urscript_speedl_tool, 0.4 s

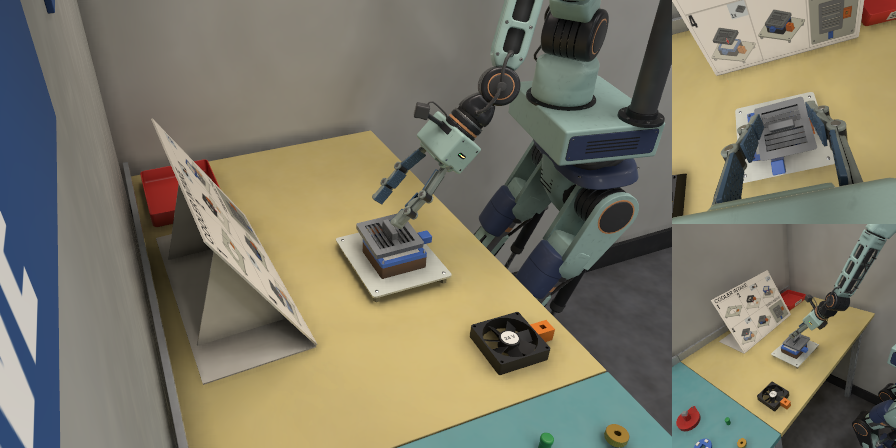R 94 616 937, -64 74 -19, -36 -7 93, 68. Base. Camera 741, -1 57 82, 100 2 0

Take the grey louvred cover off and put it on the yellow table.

speedl(in_tool([-0.044, -0.024, 0.047, 0.00, 0.01, -0.03]), a=5)
rq_move(129)
set_base([0.000, 0.000, 0.000])
